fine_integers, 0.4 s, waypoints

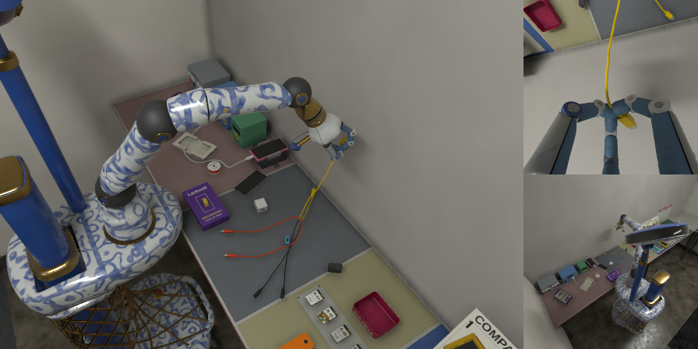R 633 -276 396, 52 -24 -82, 65 73 20, 0, tips 0 2 131, 9 5 131, -9 6 131. Base. Camera 18 -869 1180, 35 59 -73, 86 -51 0
63324,-27619,39605,9742,23437,-266,0,0,178,13129,927,460,13084,-854,551,13123,0,0,0

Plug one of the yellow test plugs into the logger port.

63266,-28683,49912,11083,20821,326,1781,0,1939,11363,-1459,-779,10717,1425,-851,10741,24,4,-1
